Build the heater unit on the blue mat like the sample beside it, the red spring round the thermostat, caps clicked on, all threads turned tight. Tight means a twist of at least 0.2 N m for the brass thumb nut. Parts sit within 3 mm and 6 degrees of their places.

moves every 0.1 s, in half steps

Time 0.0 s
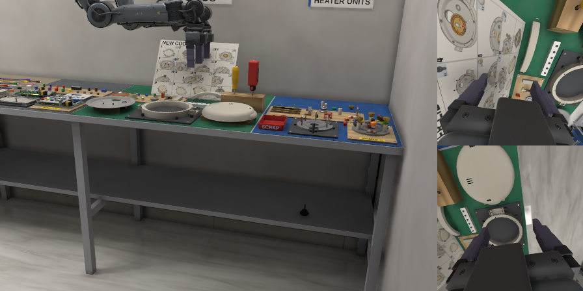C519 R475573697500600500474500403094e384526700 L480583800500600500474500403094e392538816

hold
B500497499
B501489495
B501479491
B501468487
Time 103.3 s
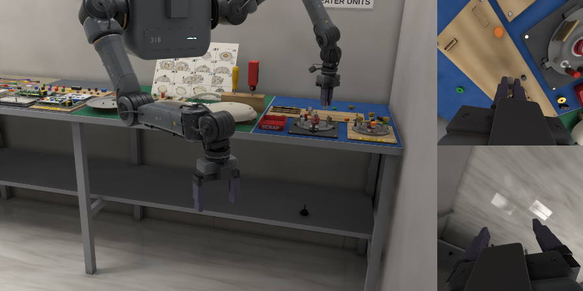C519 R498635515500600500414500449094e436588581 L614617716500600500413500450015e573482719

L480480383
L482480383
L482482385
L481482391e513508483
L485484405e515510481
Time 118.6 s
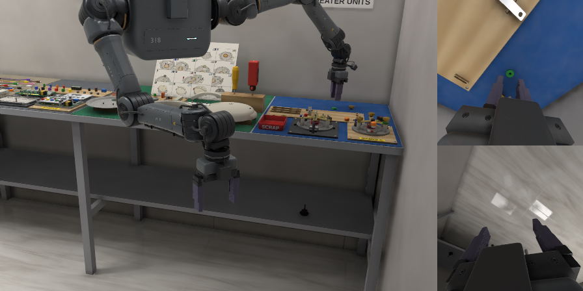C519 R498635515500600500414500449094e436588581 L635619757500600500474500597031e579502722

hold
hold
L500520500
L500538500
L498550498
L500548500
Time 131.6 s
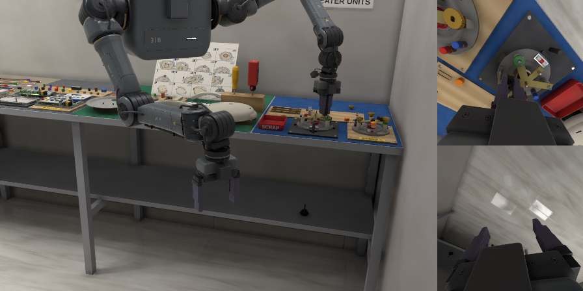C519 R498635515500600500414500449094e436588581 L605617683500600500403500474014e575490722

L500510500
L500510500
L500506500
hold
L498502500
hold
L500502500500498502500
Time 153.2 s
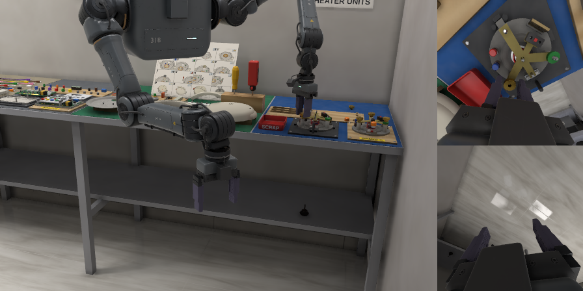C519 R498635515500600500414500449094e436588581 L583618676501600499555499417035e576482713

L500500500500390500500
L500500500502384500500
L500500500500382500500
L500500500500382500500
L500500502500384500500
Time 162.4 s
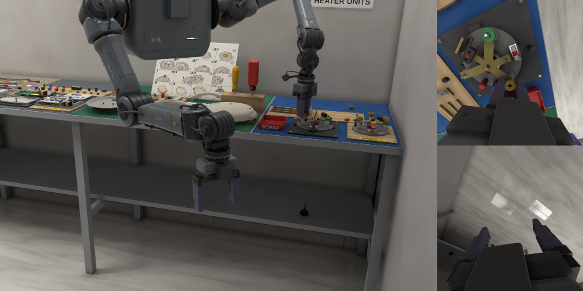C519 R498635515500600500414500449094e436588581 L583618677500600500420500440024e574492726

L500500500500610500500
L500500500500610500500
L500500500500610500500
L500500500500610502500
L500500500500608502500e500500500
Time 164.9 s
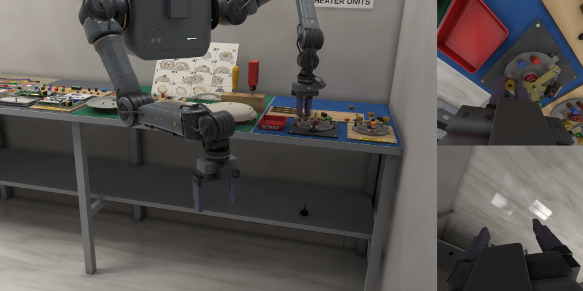C519 R498635515500600500414500449094e436588581 L583618676500600500594500534024e576486718

L496498502500568502500
L500498500500582500500
L500498498500584500500
L498498498500582500500
L500498500500576500500
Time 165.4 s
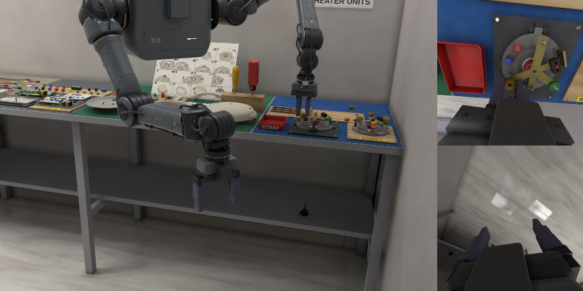C519 R498635515500600500414500449094e436588581 L582618677500600500591500458025e576484715

L500500500500548502500
L500500500500518502500
hold
hold
hold
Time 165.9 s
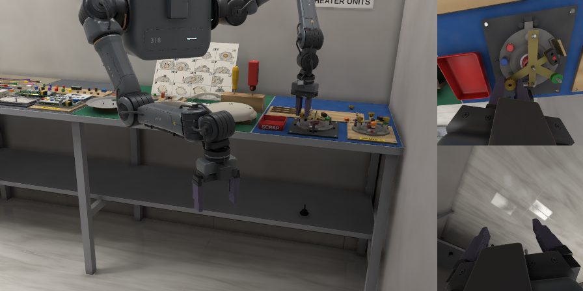C519 R498635515500600500414500449094e436588581 L582618677500600500584500446025e576484715

hold
hold
hold
hold
L500500500500502500500
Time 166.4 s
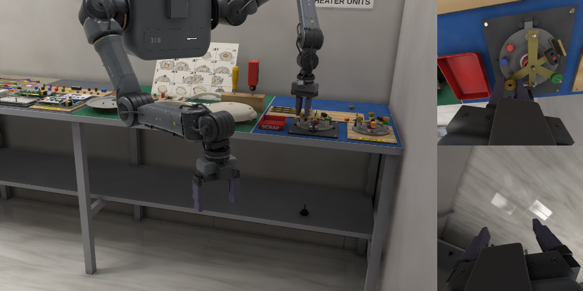C519 R498635515500600500414500449094e436588581 L582618677500600500584500446025e576484715

hold
hold
hold
hold
hold
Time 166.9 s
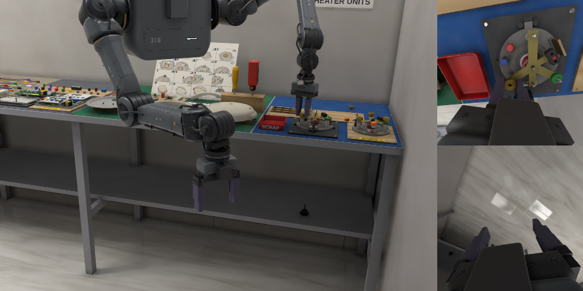C519 R498635515500600500414500449094e436588581 L582618677500600500584500446025e576484715

hold
L500500500500502500510
hold
hold
hold
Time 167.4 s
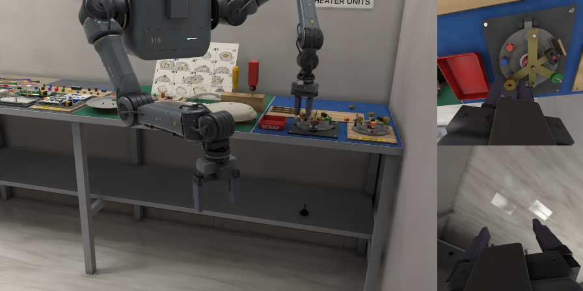C519 R498635515500600500414500449094e436588581 L582618677500600500584500445035e576484715

hold
hold
L502486500
L508462502500498500500
L531458512500480496500
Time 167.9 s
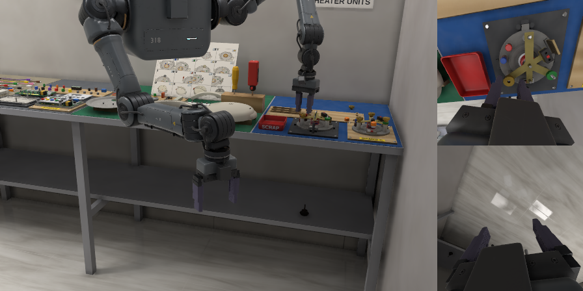C519 R498635515500600500414500449094e436588581 L583614677500600500584500445035e574480715

L567474523500448490500
L593490533501428486500
L602498537499422484500
L606500537497420482500
L606500539495420482500
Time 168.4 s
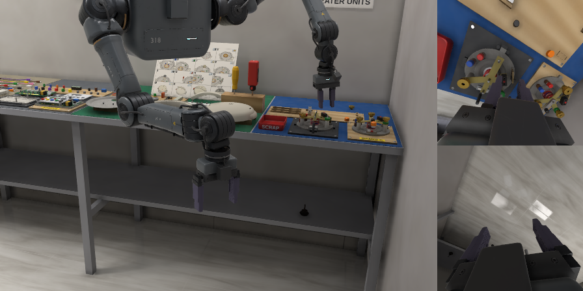C519 R498635515500600500414500449094e436588581 L608611686512599503599488507035e573480717

L606498537493422482500
L606498537491422482500
L606500537487422479500
L606500537485422477500
L606500539483424477500
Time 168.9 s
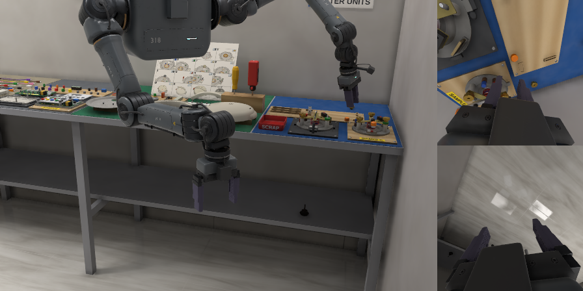C519 R498635515500600500414500449094e436588581 L640610697527596507557478579035e576489721

L606498537481426479500
L602498535479426479500
L599500533479430477500
L581510528481436479500
L555526517481446481500
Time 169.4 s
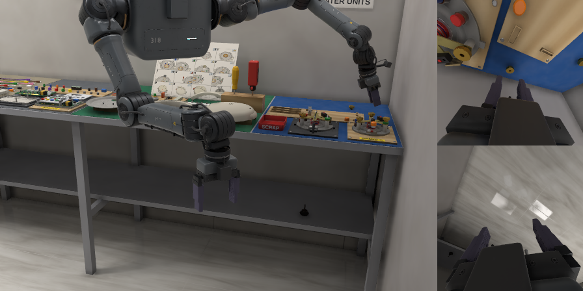C519 R498635515500600500414500449094e436588581 L666612706539591511493492599035e580504721

L530536509485458485500
L510534502489472489500
L502520498494484492500
L500510498498494496500
hold
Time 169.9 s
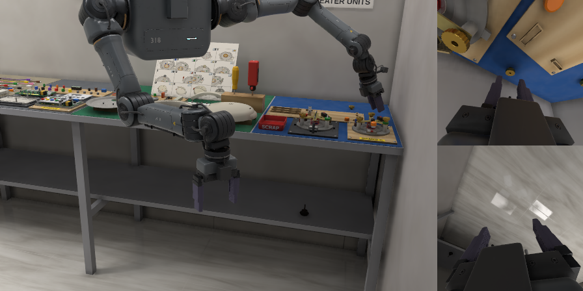C519 R498635515500600500414500449094e436588581 L668618707544589512473500596035e582511720

hold
hold
L508516502
L516534505
L520544505
L520542505
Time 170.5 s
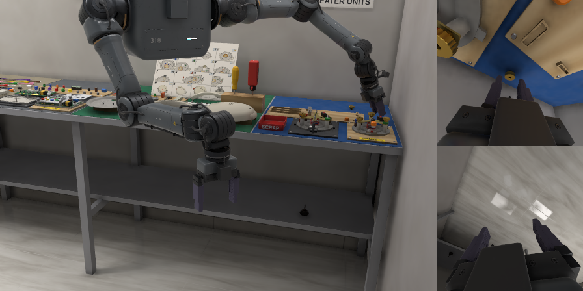C519 R498635515500600500414500449094e436588581 L671624708544589512474500596035e583518719

L516532503
L510518502
L504508502
hold
L500500500
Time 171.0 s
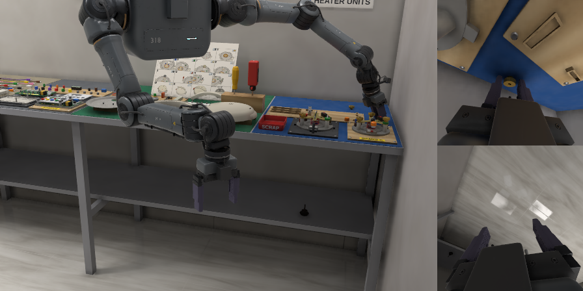C519 R498635515500600500414500449094e436588581 L673629708544589512474500596035e584524717

L500500500500500500481
hold
hold
hold
hold
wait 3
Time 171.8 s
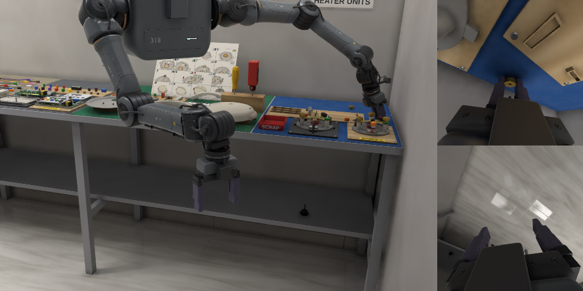C519 R498635515500600500414500449094e436588581 L673629708544589512474500596025e584524717

L490486498
L472472493
L440470489
L407476483
L389480481
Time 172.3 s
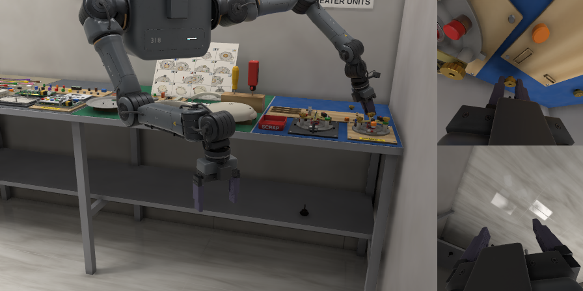C519 R498635515500600500414500449094e436588581 L657622705544589512474500596025e581509721

L387480478
L389480479e473440517
L391478479
L391480479
L391480479
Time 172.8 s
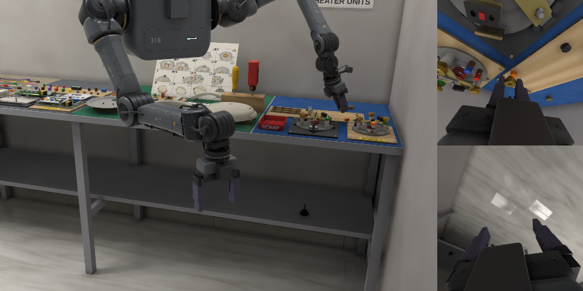C519 R498635515500600500414500449094e436588581 L627617699544589512474500596025e574491724

L395480479
L403480479500498500500
L417484484
L435488487
L454492492
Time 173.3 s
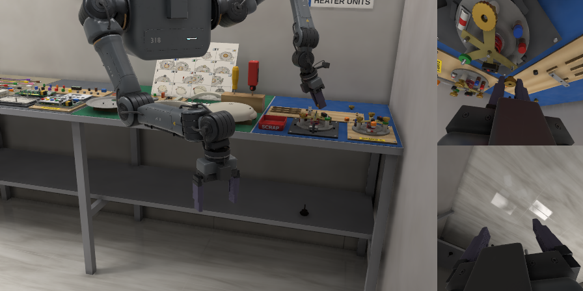C519 R498635515500600500414500449094e436588581 L603612695544589512473500596025e570484725

L472496495
L486498497
hold
hold
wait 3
L502504498
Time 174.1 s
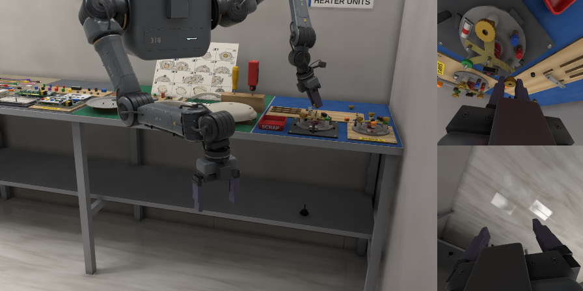C519 R498635515500600500414500449094e436588581 L601612694544589512473500596025e570483725

L502508498
L502508500
L500508500
L500508500
L500508500
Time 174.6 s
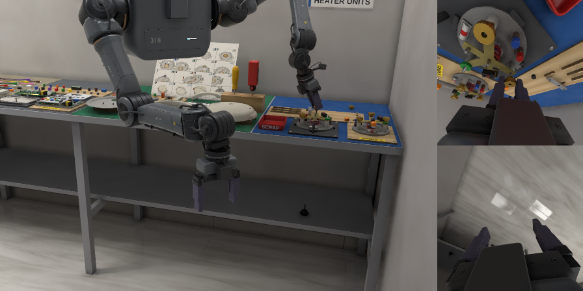C519 R498635515500600500414500449094e436588581 L601614694544589512473500596025e571485725

L500510500
L500510500
hold
hold
hold
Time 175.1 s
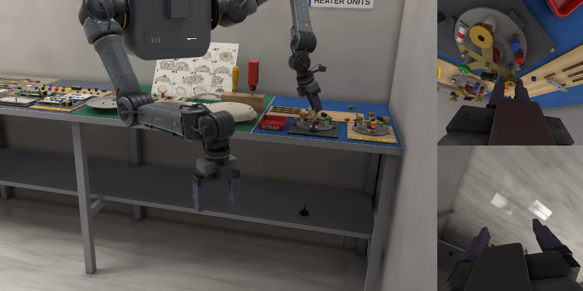C519 R498635515500600500414500449094e436588581 L601616694544589512473500596025e572487724

hold
hold
hold
hold
hold
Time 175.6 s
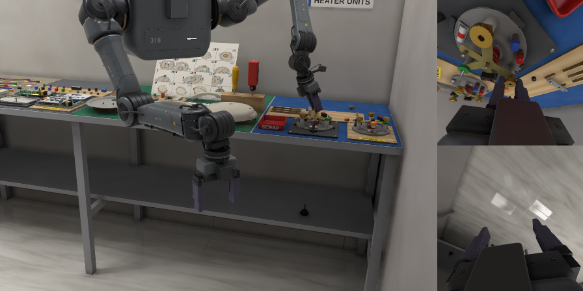C519 R498635515500600500414500449094e436588581 L601616694544589512473500596025e572487724

L500498500498500500510
L500498500498500500508
hold
hold
hold
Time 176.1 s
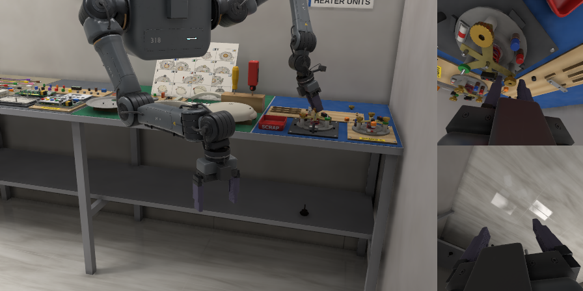C519 R498635515500600500414500449094e436588581 L601616694544589512473501596033e572486725

L500492500498498506500
L498482500493492514500
L498482500484482531500
L494492500478472549500
L494500498479470551503
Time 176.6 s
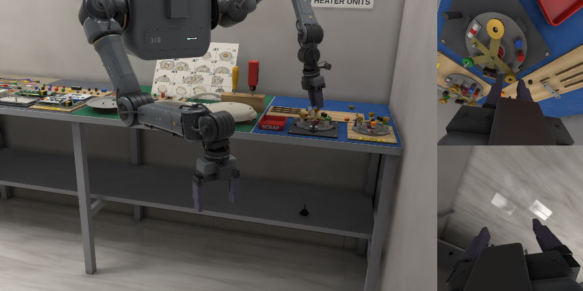C519 R498635515500600500414500449094e436588581 L600613694521598506460503592033e567481726

L496510496484476541500
L496516498491486526500
L496520500498494510481
L498514500
L500506500500500500500
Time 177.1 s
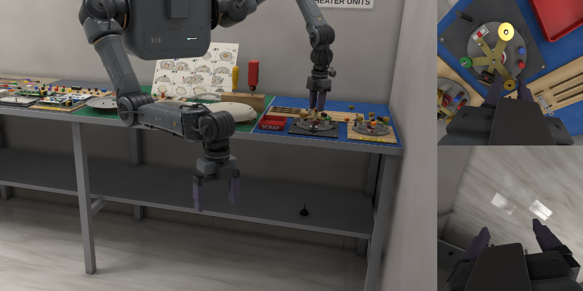C519 R498635515500600500414500449094e436588581 L600616694500600500449500586036e570485726

hold
hold
hold
hold
hold
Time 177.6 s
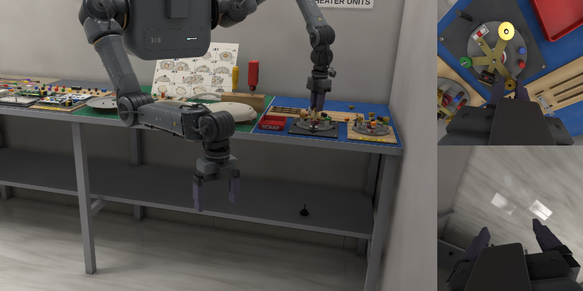C519 R498635515500600500414500449094e436588581 L600617694500600500449500586024e570485726

hold
hold
hold
hold
L500500500500548500500
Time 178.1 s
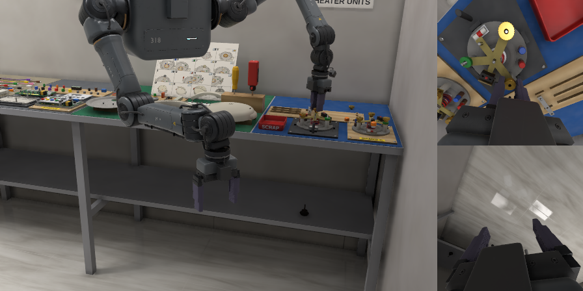C519 R498635515500600500414500449094e436588581 L600617694500600500449500586024e570485726

L500500500500598500500
L500500500500612500500
L500500500500612500500
L500500500500614500500
L500500500500614502500
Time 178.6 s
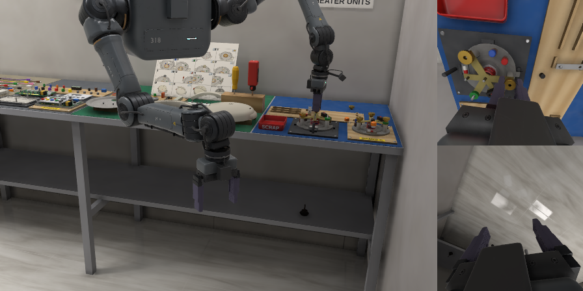C519 R498635515500600500414500449094e436588581 L600617694500600500546500589024e572482721

L500500500500614502500
L500500500500614500500
L500500500500614500500e505492482
L500500498500614502500
L500500498500614502500
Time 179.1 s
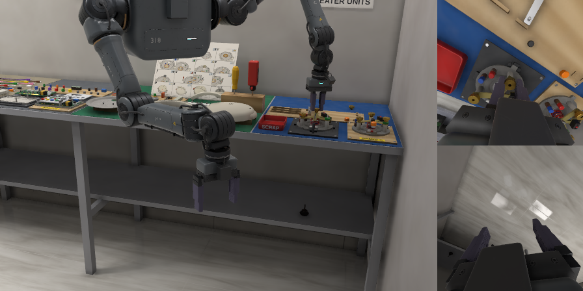C519 R498635515500600500414500449094e436588581 L600617694500600500600500500024e573479715

L498500498500614502510
L498500500500614502509
L498500500500598502500
L498500500500516502500
L498500500500428502500
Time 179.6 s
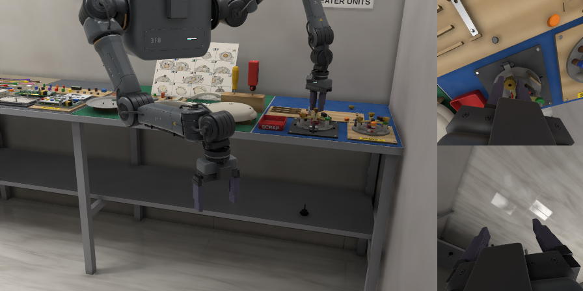C519 R498635515500600500414500449094e436588581 L600617694500600500572500431033e575477710

L500500500500390500500
L502500500500384500500
L500500500500384500500
L500500500502382500500
L500500500502382500500
